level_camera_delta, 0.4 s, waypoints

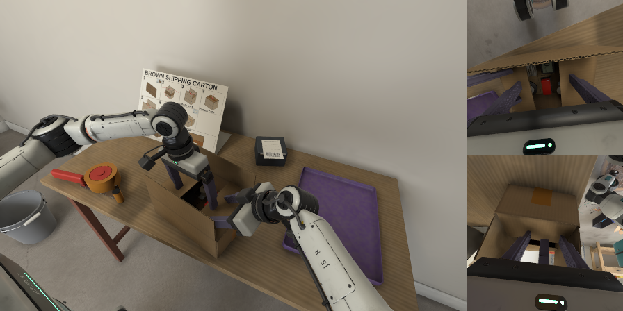R -24 517 347, -58 70 42, -58 0 -81, 76. L -98 517 398, 12 99 0, -81 9 58, 128. Base. Camera 642, 2 67 74, 100 -3 0

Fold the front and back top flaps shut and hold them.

R545472476498506498460 L502530499506500509499 B500500500
